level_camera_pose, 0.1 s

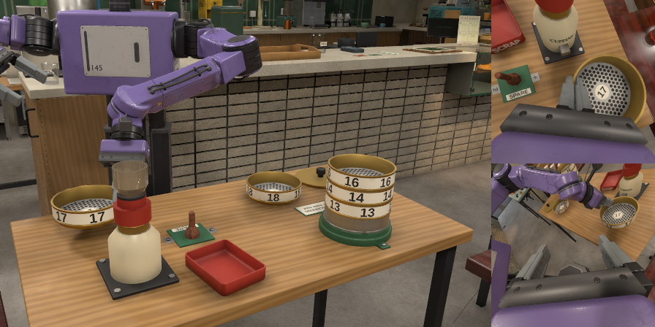R -489 210 1072, 85 52 -1, -21 33 -92, 94. L -248 403 895, 1 80 -60, -100 0 -2, 6. Base. Camera 491, 1 34 94, 100 -2 0
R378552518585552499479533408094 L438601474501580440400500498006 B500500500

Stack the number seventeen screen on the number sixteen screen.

R378552518585552499478533408094 L452593481506580441400500490000
